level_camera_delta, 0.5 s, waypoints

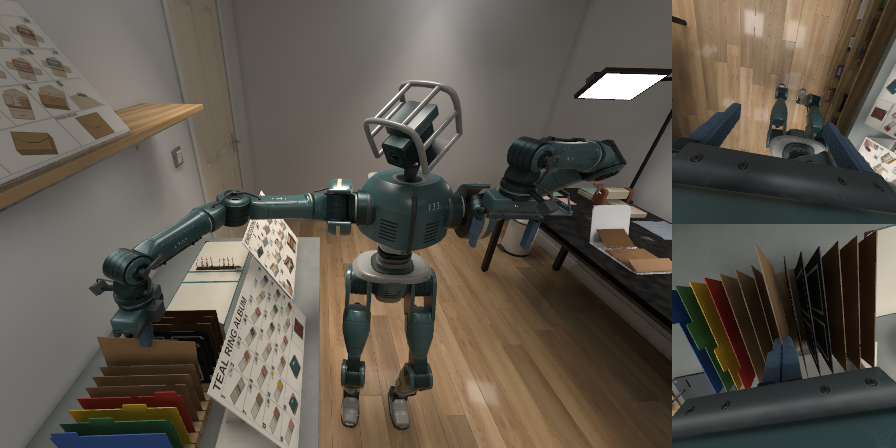R -416 573 461, -11 99 0, -4 0 100, 0. L 388 379 591, 0 100 0, -100 0 3, 110. Base. Camera 1649, 1 50 87, 100 -2 0

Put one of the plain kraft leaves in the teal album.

R527356500497501568499 L500500500 B500500500
